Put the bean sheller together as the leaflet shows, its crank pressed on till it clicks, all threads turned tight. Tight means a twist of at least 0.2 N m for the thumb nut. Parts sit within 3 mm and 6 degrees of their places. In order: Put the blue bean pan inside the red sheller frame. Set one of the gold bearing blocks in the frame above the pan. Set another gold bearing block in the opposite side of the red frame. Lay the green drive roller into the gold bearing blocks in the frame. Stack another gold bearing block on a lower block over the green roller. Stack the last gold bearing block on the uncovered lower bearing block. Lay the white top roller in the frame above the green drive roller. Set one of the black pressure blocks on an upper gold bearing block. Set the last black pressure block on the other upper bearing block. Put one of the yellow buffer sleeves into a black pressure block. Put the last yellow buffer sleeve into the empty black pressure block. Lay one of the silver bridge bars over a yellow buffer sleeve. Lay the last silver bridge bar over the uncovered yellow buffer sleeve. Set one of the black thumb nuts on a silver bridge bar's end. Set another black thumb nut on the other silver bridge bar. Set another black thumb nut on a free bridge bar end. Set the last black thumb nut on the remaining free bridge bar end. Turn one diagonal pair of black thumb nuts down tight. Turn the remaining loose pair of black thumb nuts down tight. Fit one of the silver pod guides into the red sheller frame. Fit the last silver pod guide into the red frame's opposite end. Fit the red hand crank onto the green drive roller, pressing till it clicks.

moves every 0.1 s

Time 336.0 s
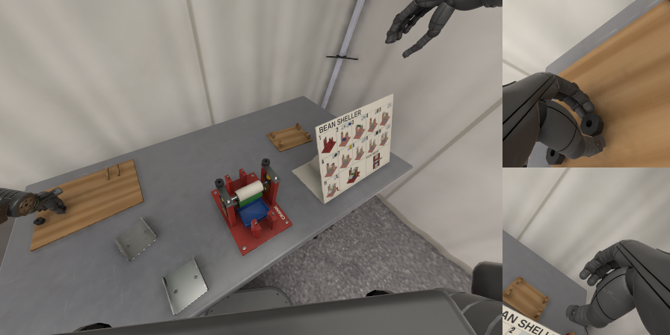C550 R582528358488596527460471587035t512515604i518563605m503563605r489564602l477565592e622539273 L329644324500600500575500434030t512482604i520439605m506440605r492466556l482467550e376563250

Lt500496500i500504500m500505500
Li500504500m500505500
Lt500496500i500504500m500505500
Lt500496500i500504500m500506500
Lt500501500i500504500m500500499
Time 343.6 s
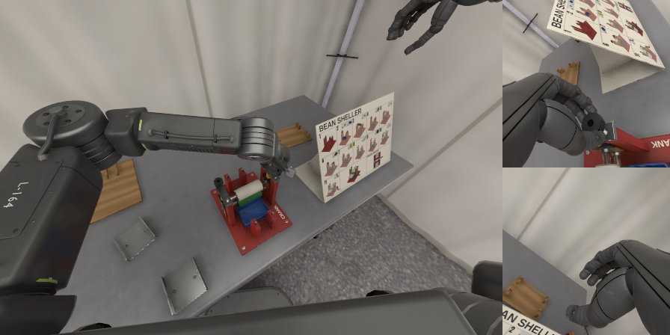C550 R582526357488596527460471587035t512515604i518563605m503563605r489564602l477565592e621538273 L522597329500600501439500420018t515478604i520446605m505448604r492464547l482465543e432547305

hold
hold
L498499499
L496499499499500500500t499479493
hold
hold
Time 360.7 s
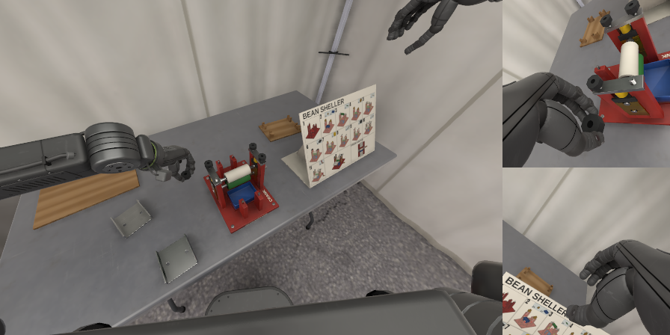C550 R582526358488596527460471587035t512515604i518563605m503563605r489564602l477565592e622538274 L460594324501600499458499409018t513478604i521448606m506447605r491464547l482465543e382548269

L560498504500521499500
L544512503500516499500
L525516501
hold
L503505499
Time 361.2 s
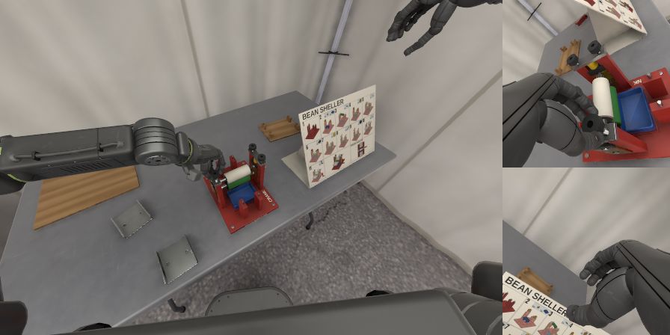C550 R582527357488596527460471587035t512515604i518563605m503563605r489564602l477565592e622538273 L477597326501600499440499420018t513478604i521448606m506447605r491464547l482465543e392549282

hold
hold
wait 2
L499499499
L498499498t503478492i496515494
L497499498
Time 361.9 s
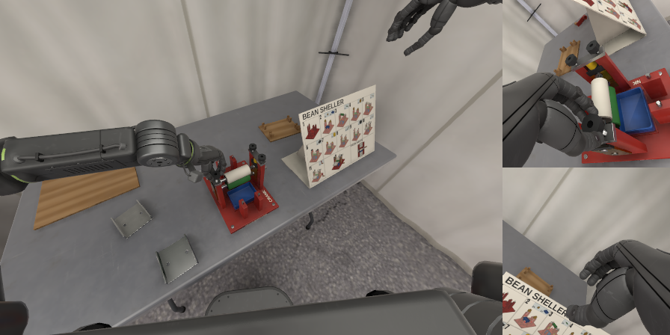C550 R582527357488596527460471587035t512515604i518563605m503563605r489564602l477565592e622538273 L477597326501600499440500420018t513478604i521448606m506446605r491464547l482465543e392549282

hold
hold
hold
hold
L500499499501500501500t501481494i498513495m500507497r500499499
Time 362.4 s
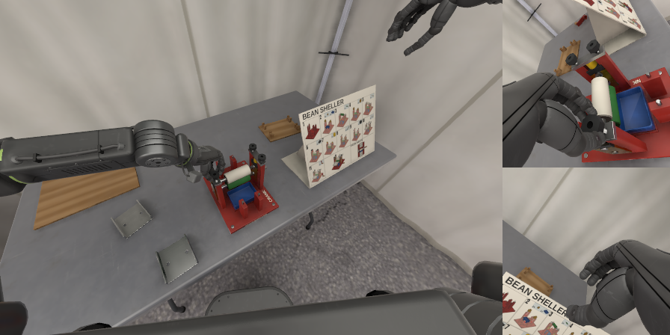C550 R582527357488596527460471587035t512515604i518563605m503563605r489564602l477565592e622538273 L477597326501600499440500420018t514478604i519448605m506447605r491464547l482465543e391549281

Lt501484496i499511496m500506498
L501499499t500484496
L500500499
L500502498t501482495
L499503498
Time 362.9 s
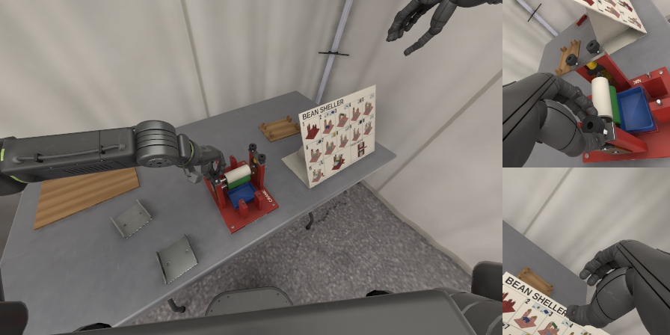C550 R582527357488596527460471587035t512515604i518563605m503563605r489564602l477565592e622538273 L477597326500600500440500420019t513479605i520448605m506447605r492464547l482465542e392549282

L499504498
L499503500
L500503500
L500503501
L500504500t502481494i498511496
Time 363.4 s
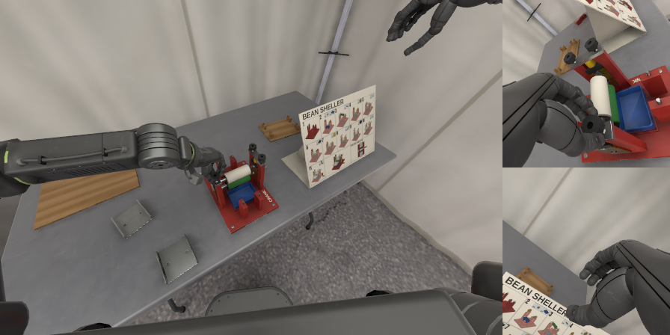C550 R582527357488596527460471587035t512515604i518563605m503563605r489564602l477565592e622538273 L477599326500600500440500420019t513479605i520448605m506447605r492464547l482465542e392550282

L499504499t502480494m499507497
L499504498
L499504498500504500500t502480494i497512496
L500504498500523500500m500508497
L500502498500544500500t502479493i497513495
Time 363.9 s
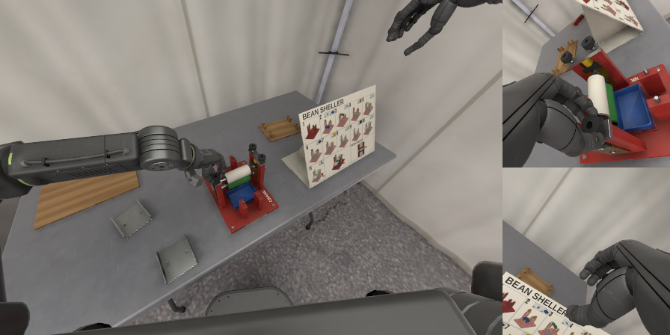C550 R582527357488596527460471587035t512515604i518563605m503563605r489564602l477565592e622538273 L477601326500600499436499423018t513479604i520448605m505447605r492464547l482465542e391551282

L499502499500561500500t503477492m500510496
L499501500500566499500i498513495
L499500500500550498500t502478493
L500500500500530497500
hold
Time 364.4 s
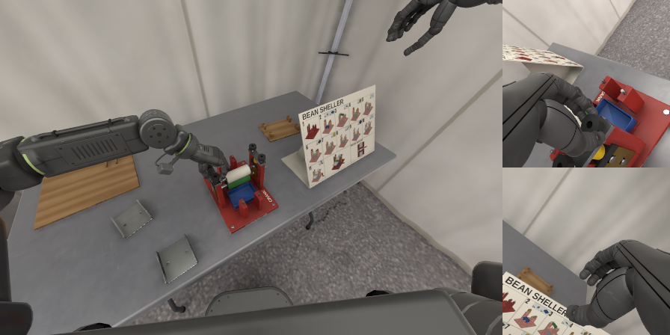C550 R582527358488596527460471587035t512515604i518563605m503563605r489564602l477565592e622538274 L477601326500600499401499484018t515478604i520448605m506447605r492464547l482465542e393553283

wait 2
Lt499477492m499508497
hold
Ri500501500m500501500
Rt500494501i501508501m500505501r500495498l500499500
Rt500485501i501517501m501513501r501483489l502487497
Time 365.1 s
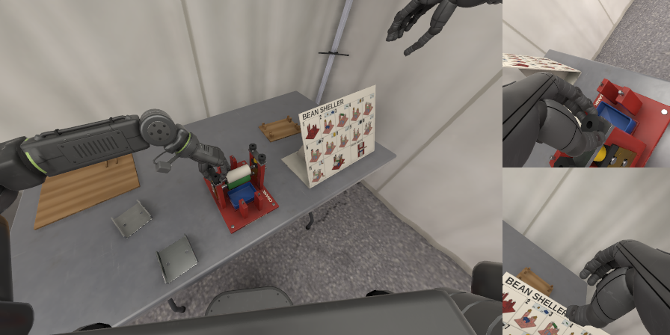C550 R582527358488596527460471587038t512514605i518565606m503564605r489563602l477565592e622538274 L477601326500600499401500488018t514478604i520448605m505447605r492464547l482465542e393553284

Rt500478500i502522500m501521501r502470469l505472484 Lt498478492
Rt500480498i502518498m502521499r502475462l506469466
Rm501515499r501488468l503481465
Rl500495476
Rl500501489
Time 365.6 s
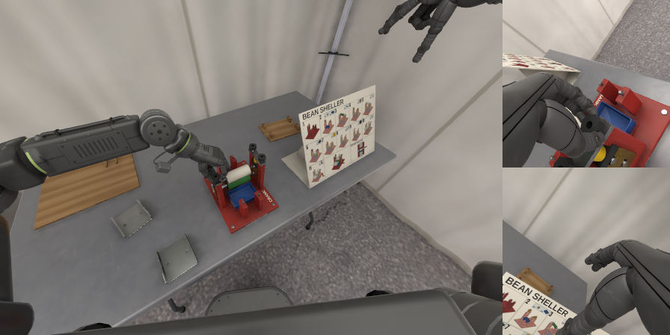C550 R582527358488596527460471587081t512491604i520589604m505589606r491533560l482532555e622538274 L477601326500600499401500488018t514479604i520449605m505447605r492464547l482465542e393553284

Rr500500498
Rr500501497l501500497 Lt499488497i499507498m500504498
Lt500500501i500501500m500501500
Rr500500498 Lt500501500i500499500m500499500
Rr500500499 Lt500501500i500498500m500498500
Lt500501499i500498500m500497500
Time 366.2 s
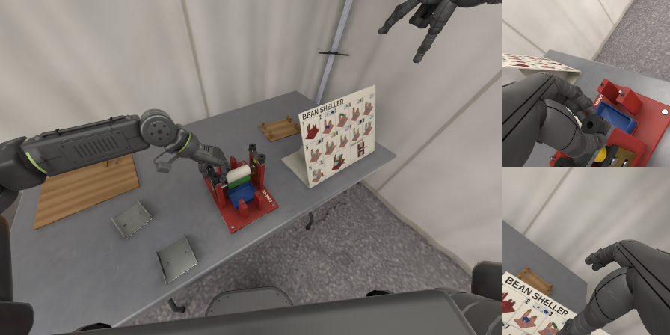C550 R582527358488596527460471587081t512490603i520589604m505590606r491534556l482533550e622538274 L477601326500600499401500488022t514481605i521447605m505446605r492464547l482465542e393553284

L499500499t500502499i500497500m500497500
Lt499506499i500489499m500492500r500501503l500501501
Lt499505500i499491500l500501504
Lt499502500r500502506
Lr500501504l501501505
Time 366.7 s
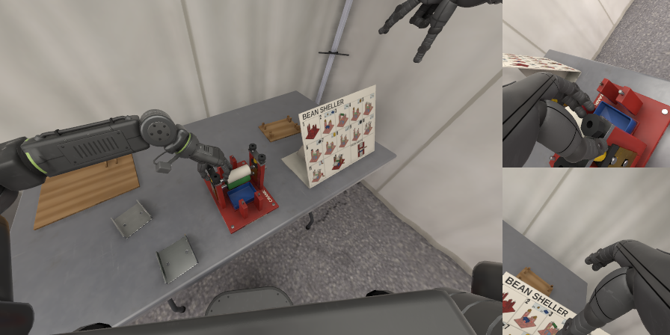C550 R582527357488596527460471587081t512490603i520589604m505590606r491534556l482533550e622538273 L477601326501600499401500488036t513486604i520437605m505438605r492465550l482466545e393553283

R490508497499499499500t500505501i500495501m500494500 L499490499500499501500t499498500r500500503
R474524494497497498500t500510501i500489501m500489500 L498474500500497501500r500500502l501501503e499485499
R458539492496495497500t500511501i500488501m500489500 L497466503501492500500e499480498
R448548490495494497500t500512500i500489500m500489500 L494471506501485500500r500500502
R445551489495494497500t500511500i500490500m500488500 L493483509500479500500r500500501l500500501
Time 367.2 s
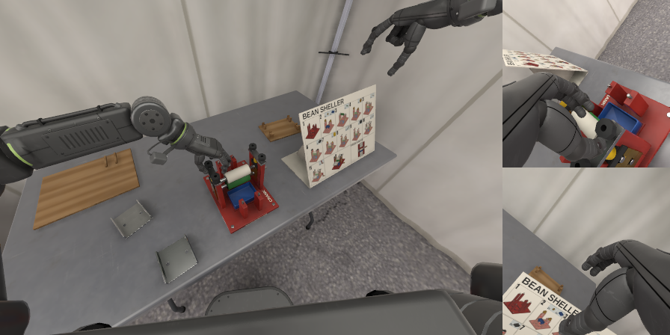C550 R572536356490597523455475586063t512502605i520576606m505578606r491534556l482533550e622540274 L477593327500600500402500481035t512485604i520437606m505437605r492466554l482468549e392548283

R444552489494494497500t500512500i500490500m500488500 L492493510500475500500
R444552489494494497500t500511500i500489500m500488500 L492499511500474500500r500501501
R444552489494493497500t501505500i500499500m500499500 L492502511501474500500
R444552489494493497500t501500500i500498500m500498500 L492503511501474500500
R444552489494493497500t500503500i500497500m500497500e483505526 L492504511501474500500
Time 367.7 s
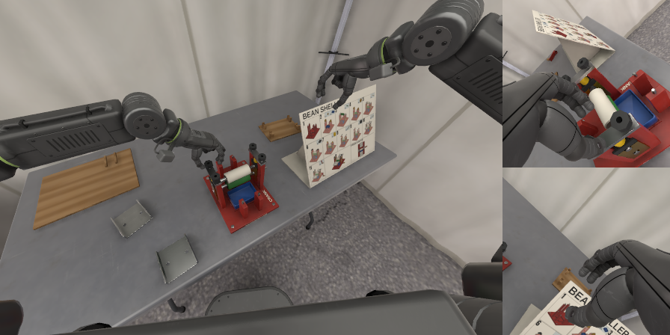C550 R550557352493599514447484583040t513514605i520566606m505566606r491534556l482533550e619544280 L474591331500600500414500448035t512484604i520437606m505437605r492466556l482468550e391545280

R444552489494494497500t500505499i500494499m500494499r500500499 L492505511501474500500
R444552489495494496500t500501500i500497500m500498500r500500499 L492504511501474500500
R444552489495494496500t500503500i500498500m500498500 L492504511501474500500
R445553489495493496500t500499500i500501500m500501500r500500501 L492504512501474500500e505497505
R445552489494493497500 L494503510501478500500
